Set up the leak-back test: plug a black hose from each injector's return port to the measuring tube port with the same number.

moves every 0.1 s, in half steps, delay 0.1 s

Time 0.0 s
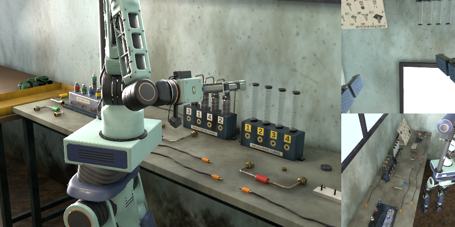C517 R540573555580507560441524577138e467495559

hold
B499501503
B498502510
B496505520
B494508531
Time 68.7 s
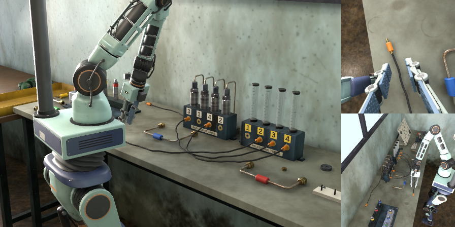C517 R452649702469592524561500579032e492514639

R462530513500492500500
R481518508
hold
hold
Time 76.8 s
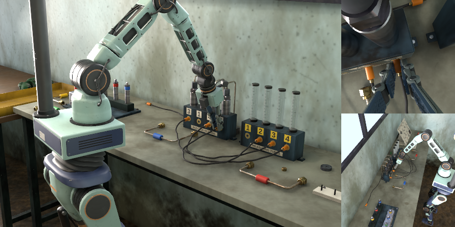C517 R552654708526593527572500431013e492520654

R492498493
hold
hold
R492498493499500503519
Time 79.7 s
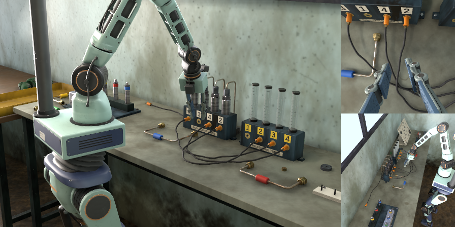C517 R529634686515593533591500459033e478502623

B501514500
B502519500
B502523500
B502527500
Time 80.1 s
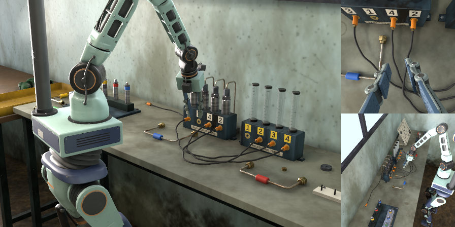C517 R526634693515593533591500459033e474502629

B503530500
B504533500
B503534500
B503536500
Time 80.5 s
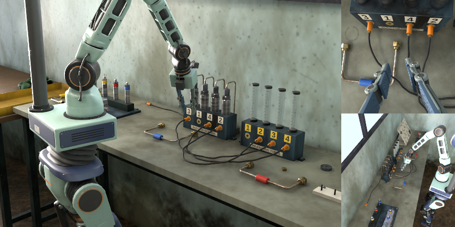C517 R519634705515593533591500459033e467502641

B503536499
B504537499
B504537500
B504536500
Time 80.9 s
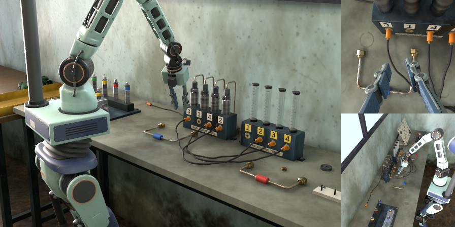C517 R511634719515593533591500459033e460502655

B503535500
B503532500
B503529500
B502525500
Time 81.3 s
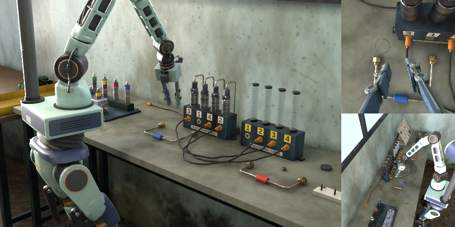C517 R504634731515593533591500459033e453502668

B502522500
B502517500
B501513500
B500508500
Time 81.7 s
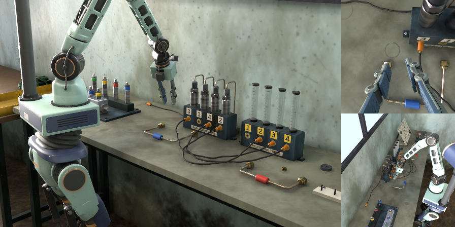C517 R500634738515593533591500459033e448502675

hold
hold
R502500499
hold
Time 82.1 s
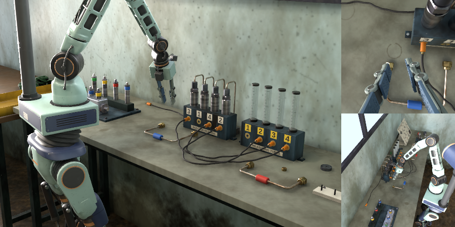C517 R499634739515593533591500459033e448502675

hold
R498502513
R493502531500496500500
R488506554500486500500
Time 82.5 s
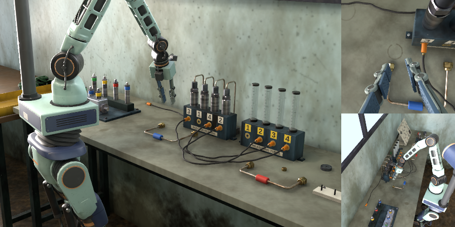C517 R499634742514593533592500460033e449502677

R483508575502476499500
R481510589502468499500
R480508596502464499500
R479510597503462501500
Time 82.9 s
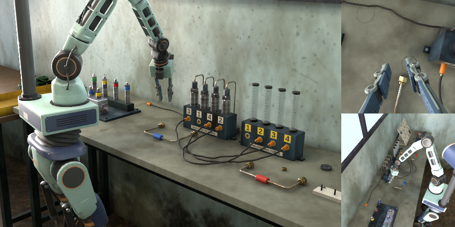C517 R495636760507593536598500482033e456507685

R477510593503464501500
R478512595502462499500
R478512595504462498500
R479512594504464500500
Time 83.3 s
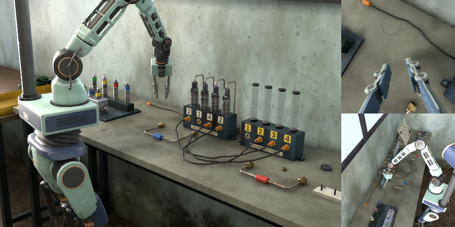C517 R490639781496593538599500510033e464516694

R479512594503464501500
R478514595503462501500
R476518596503462501500
R478518593504464500500
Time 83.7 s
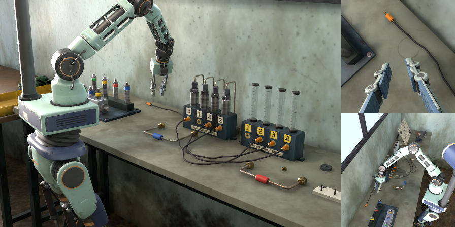C517 R485642801484592536593501538033e472530706

R478518591504464500500
R478522591503464501500
R479526590503466501500
R479532585504468500500
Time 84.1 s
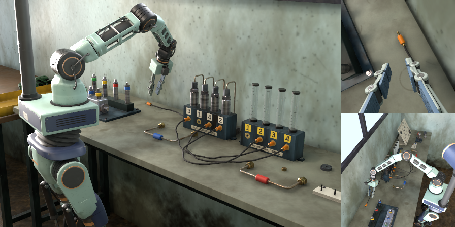C517 R480647821474591531579501562033e473549723

R483534575504472500500
R487530552502484499500
R492524531502494499500
R498510513
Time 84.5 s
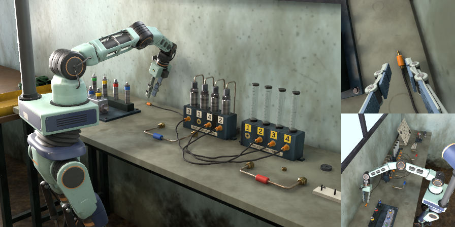C517 R477654833469591528569501573033e468565735

hold
R503498501
hold
R500502500500500500492
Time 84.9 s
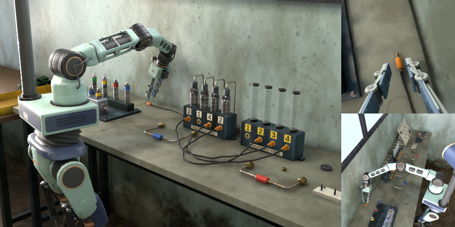C517 R477654833469591529569500573033e468565735

R500512500
R500524500
R497540504499502498500
R495548507
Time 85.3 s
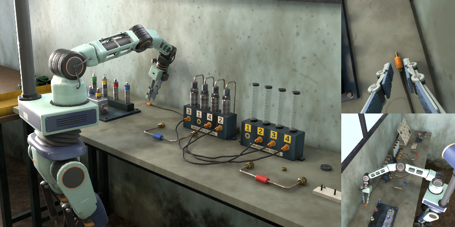C517 R477659834470591528569500572025e468568736

R494540505
R499524503
R500508500502500499500
R500502500
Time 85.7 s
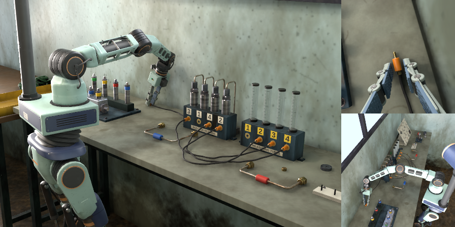C517 R476665834470591529569500572025e467571737

R500500500
R500500500500500500476
hold
hold
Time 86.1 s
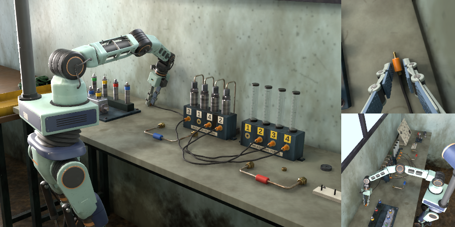C517 R476665834470591529569500572016e467571737

hold
hold
hold
hold
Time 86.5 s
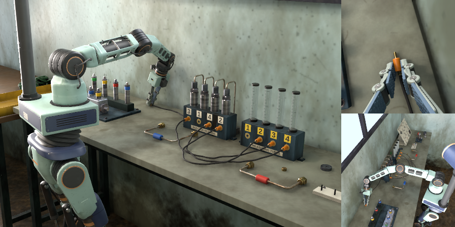C517 R476665834470591529569500572013e468571737

hold
hold
Re494494505
hold
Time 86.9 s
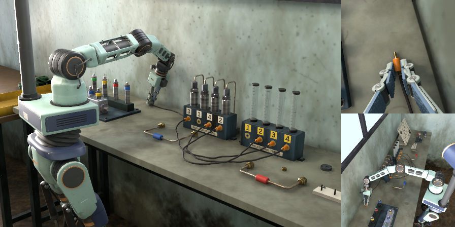C517 R476665834470591529569500572013e467571737

R497494499e489482508
R494482497e488468504
R491460491e498454492
R486434487
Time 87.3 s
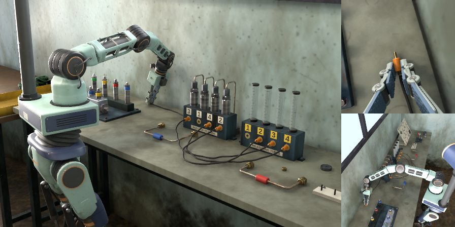C517 R475661833471591529569499572013e466564737

R479412486500502500500
R465402489498506501500
R451402492498508501500
R440408493498510501500
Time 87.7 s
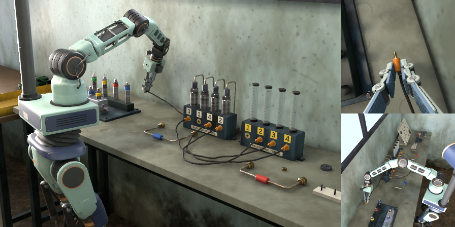C517 R468641831472591530572499569013e463545732

R433412492498512501500
R425414494500514500500
R420418494500514500500
R419422493498514501500
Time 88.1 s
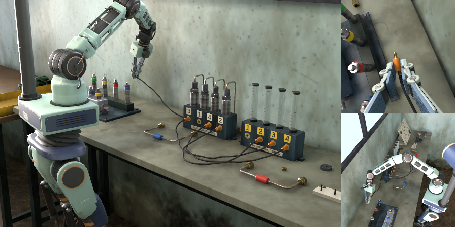C517 R452622830476591533579499561013e453527726

R420422490499514503500
R421422487498512501500
R420422485500514500500
R421422483500514500500
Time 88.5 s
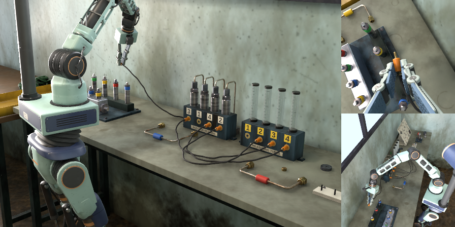C517 R435605827479591536585499552013e441513720

R424420479498514501500
R430420474498514501500
R433416467501514502500
R440416459500512500500
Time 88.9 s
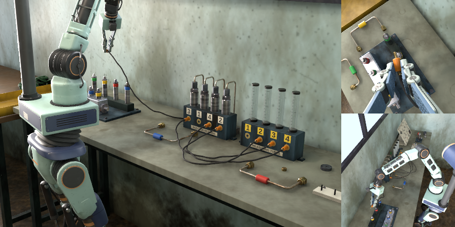C517 R419587822483591538591499542013e428502710

R451416449498514501500
R464420440498514501500
R481420429498514501500
R500426419498514501500
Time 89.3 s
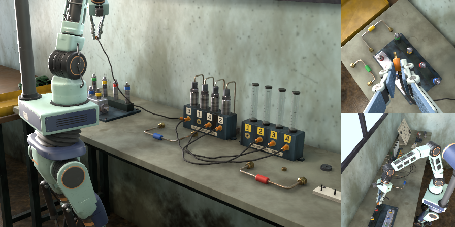C517 R411569809488591540595499532013e416494694

R521438415498514501500
R539450412498514501500
R552458410498514501500
R560468412497514499500
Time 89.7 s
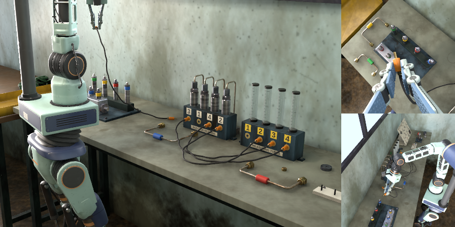C517 R418557790491591541598500521013e403491675

R567474413497514499500
R573478415497514499500
R577484414499514498500
R578490416499514498500
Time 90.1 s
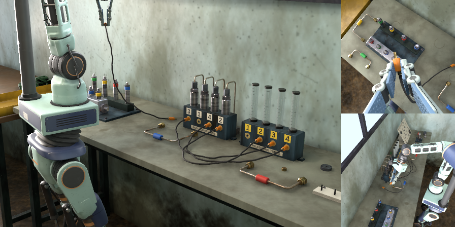C517 R433552771496591542599499511013e393492664

R581492417498516501500
R582496419497516499500
R583502421497514499500
R583504421497514499500
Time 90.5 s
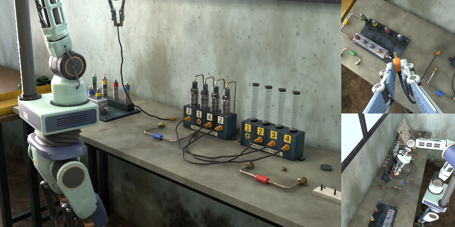C517 R450551753501591542600500499013e388493660

R584508422497516499500
R586512423499516498500
R584516427499514498500
R584518427500516500500
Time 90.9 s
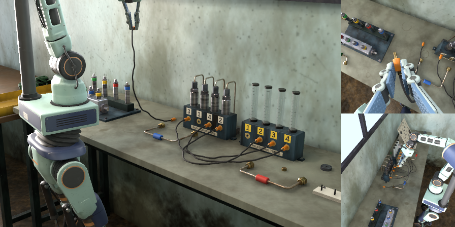C517 R468554736505591542599500488013e389493660

R585522429498516501500
R585526429497516499500
R584532431499516498500
R582536432499514498500e535494527
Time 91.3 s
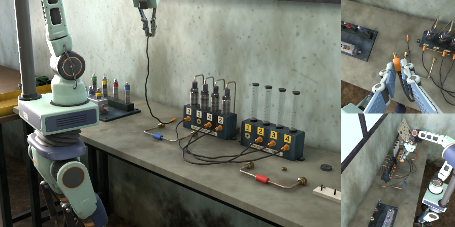C517 R486559721510591541597500477013e395492664

R580540433499514498500e541496531
R582546437499516498500
R578552441499516498500
R577558440499516498500
